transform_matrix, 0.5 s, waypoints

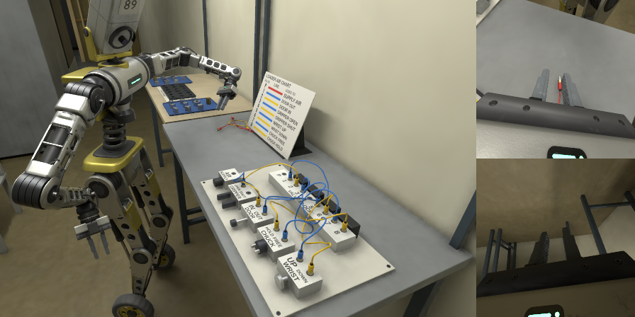R 45 -347 705, 38 -44 -81, 76 65 0, 26. L 356 389 1001, -29 -68 -67, -74 60 -29, 24. Base. Camera 603 -1008 1491, -10 87 -49, 99 11 0
right matrix: -0.532 0.756 0.381 0.045 0.616 0.655 -0.438 -0.347 -0.581 0.002 -0.814 0.705; gripper: 0.026
left matrix: -0.600 -0.744 -0.294 0.356 -0.416 0.604 -0.679 0.389 0.683 -0.286 -0.672 1.001; gripper: 0.024
base: 0.000 0.000 0.000

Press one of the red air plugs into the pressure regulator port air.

left matrix: -0.335 -0.869 -0.364 0.353 -0.581 0.495 -0.646 0.385 0.742 -0.005 -0.671 0.950
